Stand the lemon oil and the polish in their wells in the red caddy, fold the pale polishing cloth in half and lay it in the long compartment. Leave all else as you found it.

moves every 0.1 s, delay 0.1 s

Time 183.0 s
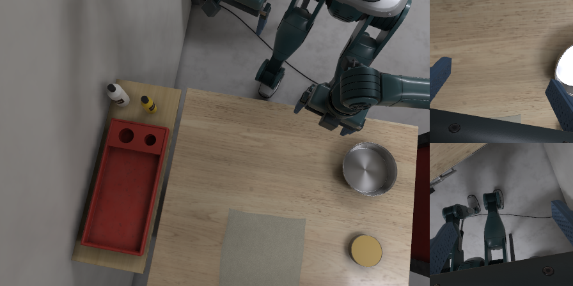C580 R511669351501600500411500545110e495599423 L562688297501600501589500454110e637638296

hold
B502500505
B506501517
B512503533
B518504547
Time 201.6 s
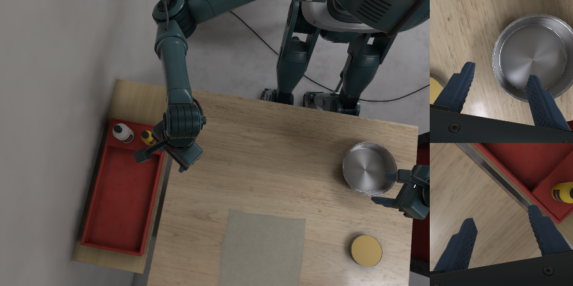C580 R477698272480596481425498566060e477673351 L602704256471595511553506585060e679651293

R544510472501487499500 L497514494504483503500e503506501
R544512472501487499500 L496514494504483503500e504505501
R544514472501487499500 L496515494504483504500
R544516473501487499500 L497515494504484504500
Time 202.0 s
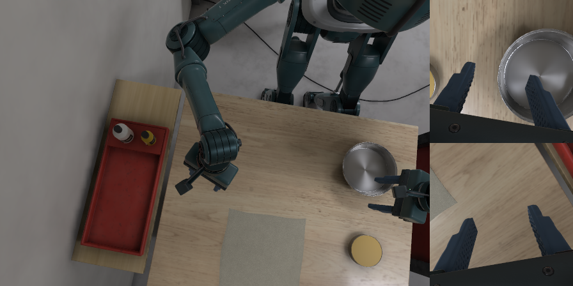C580 R497704259486597479413498550060e485678337 L600711254463593508528503596060e680655294

R543518473501488499500 L497511494503487503500
R542520474501488499500 L498508496502490502500
R541522474501488499500 L499504498
R541522474500488499500
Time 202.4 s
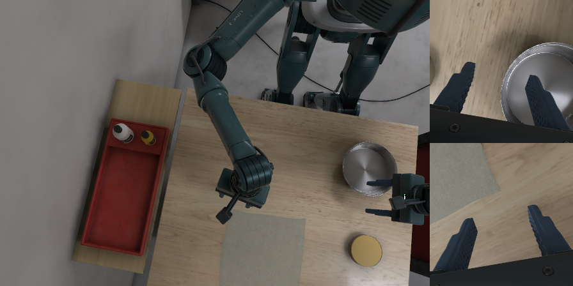C580 R515712248492597479406499533060e496681326 L599714252460591506514500599060e681657294

R541523475500488499500e529509478 L500500500500500500500
R539522476501488499500e531508479
R532519480501490499500
R523513486500493500500
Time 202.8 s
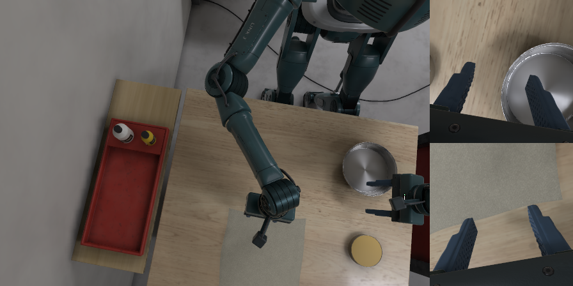C580 R532722237496598480401500516060e508683317 L599714252459591506513500599060e681657294

R512507493
hold
hold
hold
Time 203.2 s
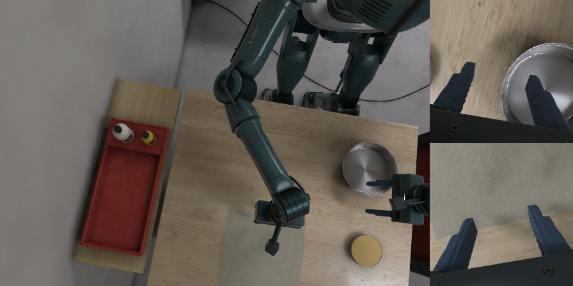C580 R535724236497598480401500513060e511684316 L599714252460591506514500599060e681657294

hold
hold
hold
R500500499
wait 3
R499510497
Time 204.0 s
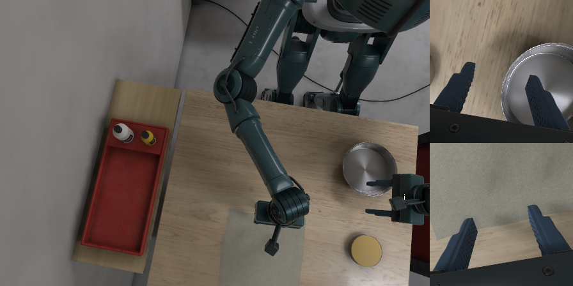C580 R535724236497598480401500514060e511683315 L599714252460591506514500599060e681657294

R499520493
R499521494
R500516498
R500509501
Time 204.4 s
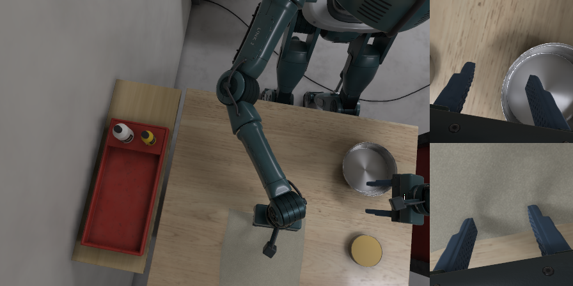C580 R535731233497598480401500514060e513685315 L599714252460591506514500599060e681657294

hold
hold
R500503512
R502505526
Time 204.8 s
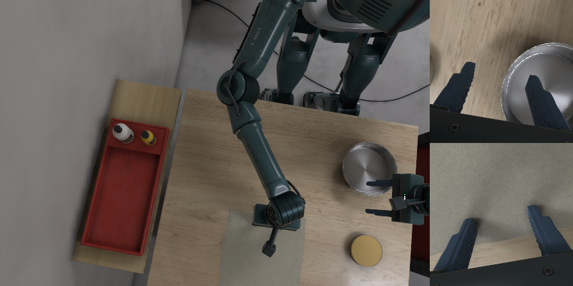C580 R535732234497598479401500513060e511686317 L599714252459591506514500599060e681657294

R502505540
R503505549e473516532 L499500500
R503505554e474515534
R503506556e475511534
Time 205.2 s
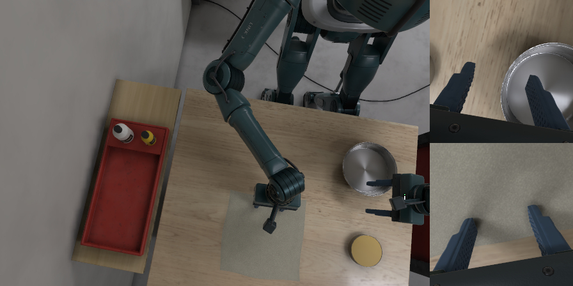C580 R536732252497598478401500513060e500692329 L599714252459591506514500599060e681657294

R503506555e476506534
R504506553e479503532
R503504545502500500500e483501526
R502500534e488499518
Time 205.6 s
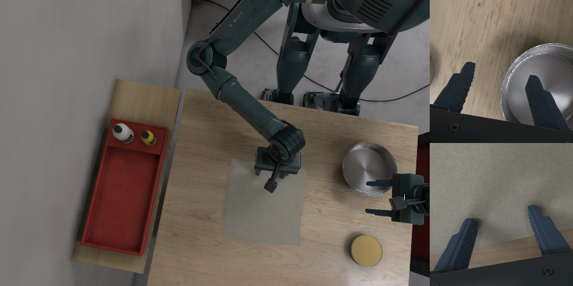C580 R538732274497597478401500513060e491693342 L599714252459591506514500599060e681657294

R500484519502501499500e493495506
R497469506502503498500
R492473498503509497500
R488487495505514495500
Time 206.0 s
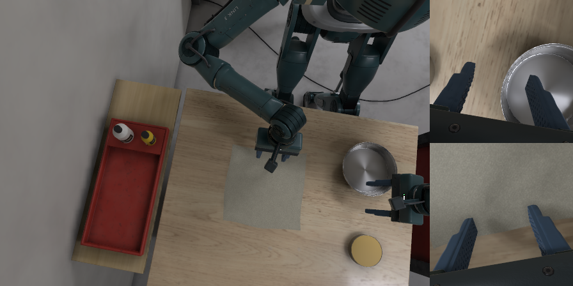C580 R537723280498598480402502517060e488690343 L599714252459591506514500599060e681657294

R487495494505516494500e496491498
R486497495505517494500e494489500
R487497495505517494500
R487498494504517494500
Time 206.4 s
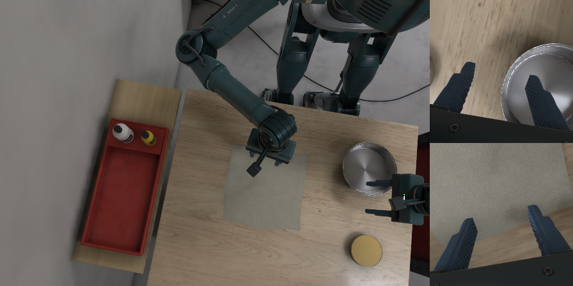C580 R531721278503599488409508542060e487687342 L599714252459591506514500599060e681657294

R487498494504517494500
R486498495505517494500
R487497495505517494500
R487497494505516494500
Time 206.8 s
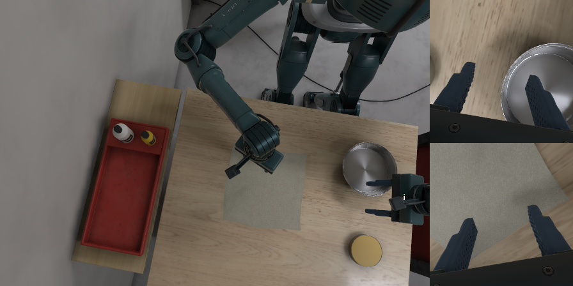C580 R525720275510599493424512564060e486686342 L599714252460591506514500599060e681657294

R487497494504516494500e496492500
R487497494504517494500e494490501
R487497494504517494500
R487497494505516494500
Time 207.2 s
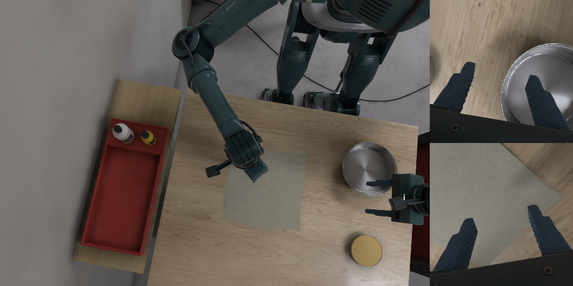C580 R519718273518598497445513582060e485684342 L599714252460591506514500599060e681657294

R487497493505517494500
R487497493504517494500 L498500500
R487497494504516494500 L488500502
R487497494504517494500 L476500504
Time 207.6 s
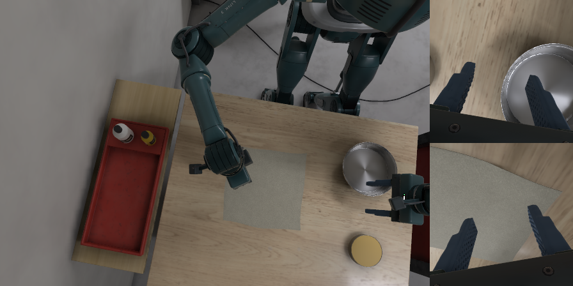C580 R514717270526596498468510594060e485683341 L598714252459591506513500599060e679657294

R487497493504517493500 L464500505
R487497493505516494500 L457500506
R487497493505516494500 L453500507
R488497493504516494500 L455500507
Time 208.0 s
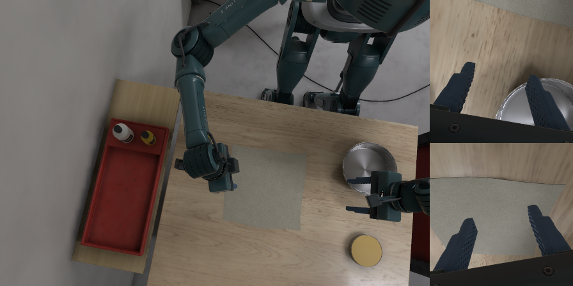C580 R508715267535594497495505600060e485682340 L582714254460591506514500599060e664657292

R490498495503513495500 L463500506
R493498496502510497500 L474500504
L487500502
R499500499501501500500 L496500500
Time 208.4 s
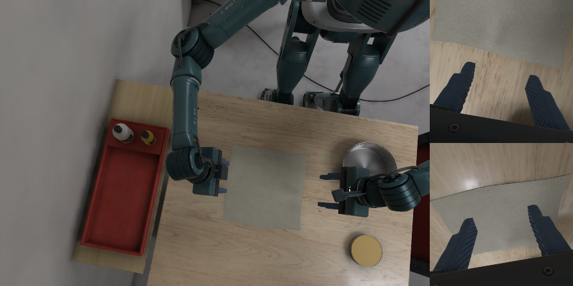C580 R504714265540591494513500599060e485682340 L567714256460591506514500599060e653658292

R500500500
R500500500500500500500
R501502500500501500476 L499502500500500500476
R505512499500502500500 L492511500
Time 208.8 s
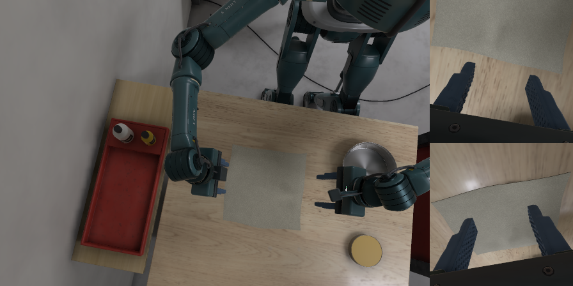C580 R504714265540591495513500599060e485682340 L567714256460591505514500599060e653658292

R510524498500503500500 L484523499500501500500
R513533497500504500500 L479530499500502500500
R513535497500505500500 L479532499
R509528498 L486527499
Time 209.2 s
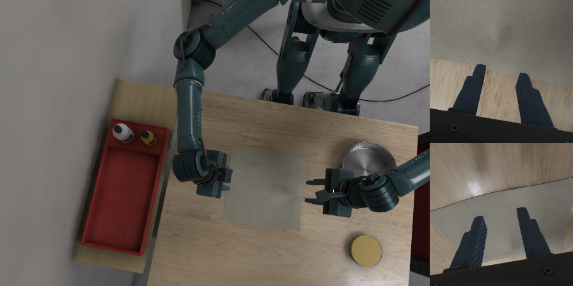C580 R508726264540591493518500598036e487687342 L560725256460591507515500599036e641665295

R504518499 L494519499
R501509500 L499509500
R500507501500501500500 L500503500
hold
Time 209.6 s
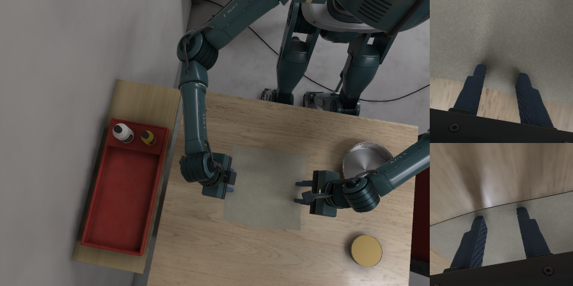C580 R510731263540591491520500598036e488688342 L557731256459591506515500599036e638668297

hold
R500505500501500500495 L500503500500501500495
R500504500
R500503500500499500495 L500503500500500499495
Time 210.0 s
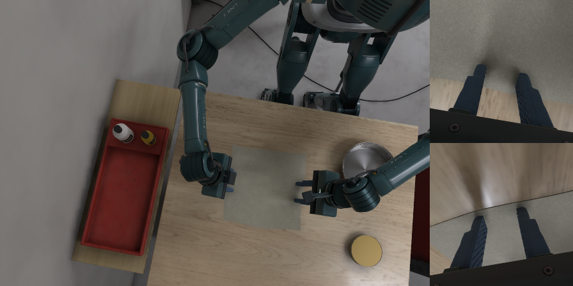C580 R510731263540591491521500598031e488688342 L557731256459591506516500599031e638668297

R500503501500499500495 L500503499500500499495
R500503501500500500495
R500503500500500500495 L500503500500500500495
R500504500501500500495
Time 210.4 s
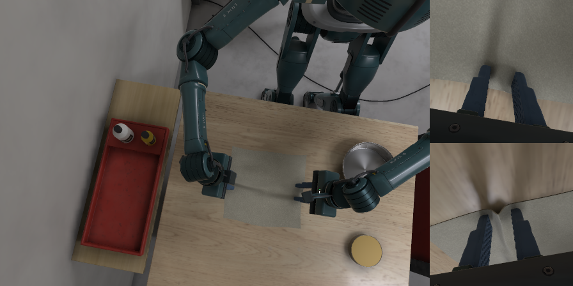C580 R510731263540591491521500598021e488689342 L557731256460591506516500599022e638668297

R500504500501500500495 L501503499500500500495
R499503500500500501495
R499503500500500501495 L500503500500500500495
R499503500501500500495
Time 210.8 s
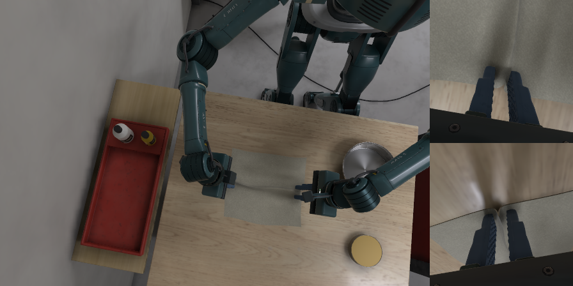C580 R510731263540591491521501598012e488688342 L557731256459591506516500599013e638668297

L501503500500500499497
R500503500500500500497
L500503499500500499497
R500503501501500500497
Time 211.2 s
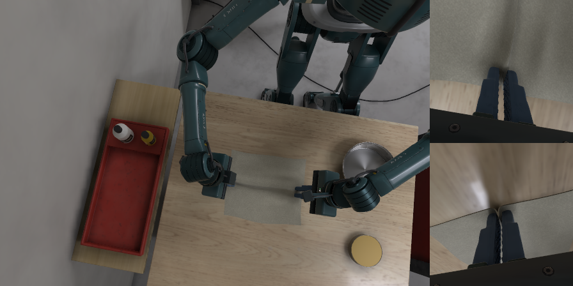C580 R510731263540591491521500598003e488688342 L557731256459591506516501599005e638668297

R499503501501500500500
hold
R499501500500500500504 L501501500501500500497
R499491501 L501491500
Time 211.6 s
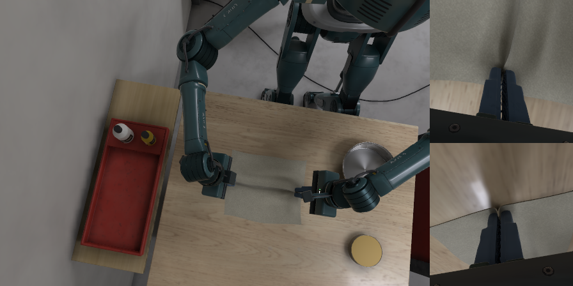C580 R510731263540591491521500598002e488688342 L557731255460591506516500599002e638668297

R499478501 L501478500
R498465501e498491495 L502465501
R498459501 L502459501
R499455502 L501455501500500500504
